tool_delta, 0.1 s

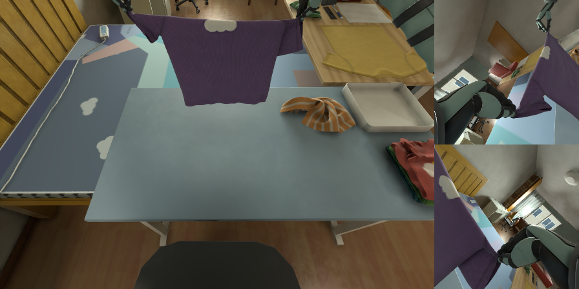R 216 233 554, -11 94 31, -32 -33 89, 0, tips 12 33 105, 18 40 105, 3 37 105. L -228 217 558, 21 94 25, -61 33 -72, 0, tips 12 -35 105, 19 -42 106, 3 -42 106. Base. Head 0 50. Camera 1368, 0 84 55, 100 0 0

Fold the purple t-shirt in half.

R492512530497500500500t505531484i496479489m502491494 L485490524503499498500t505467483i496522488m501512493 B500500500 E500499
